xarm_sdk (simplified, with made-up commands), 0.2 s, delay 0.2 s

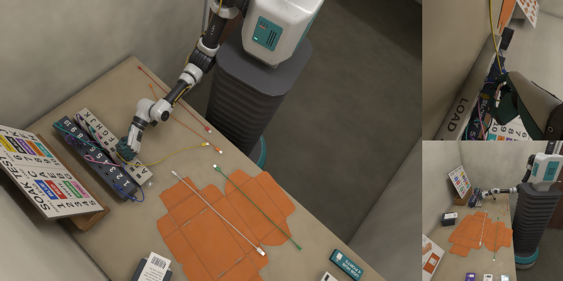R 587 -289 886, 78 -50 -37, 55 84 2, 0, tips 17 38 107, 23 52 108, 7 45 63, -10 43 56, -22 41 51. Base. Camera 813 158 2041, -39 -13 -91, -53 84 11
arm.set_servo_cartesian([586.8, -289.1, 886.2, 177.6, 68.1, 144.6])
arm.set_gripper_position(0)
arm.move_thumb(17.3, 38.4, 107.3)
arm.move_index(22.6, 51.7, 107.9)
arm.move_middle(6.7, 45.1, 62.8)
arm.move_ring(-10.3, 42.9, 56.1)
arm.move_little(-22.2, 41.4, 51.3)
base.move(0.0, 0.0, 0.0)

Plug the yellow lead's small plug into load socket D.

arm.set_servo_cartesian([583.6, -290.9, 874.8, 178.5, 67.9, 145.6])
arm.move_thumb(19.3, 51.4, 99.3)
arm.move_index(21.6, 40.7, 100.9)
arm.move_middle(6.7, 45.1, 63.4)
arm.move_ring(-10.5, 43.3, 56.5)
arm.move_little(-21.9, 41.4, 51.3)
base.move(0.0, -0.2, 0.0)
